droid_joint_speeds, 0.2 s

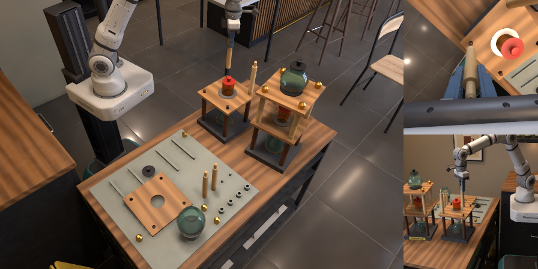R joints -42 25 80 0 75 2, 485 377 401, 0 0 -100, 64 -77 0, 21. Torso joints 545. Camera 1094 -644 1082, -40 55 -73, 79 61 2

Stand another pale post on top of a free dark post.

[0.00, 0.04, 0.17, 0.00, -0.21, 0.00, 1.00, 0.000]
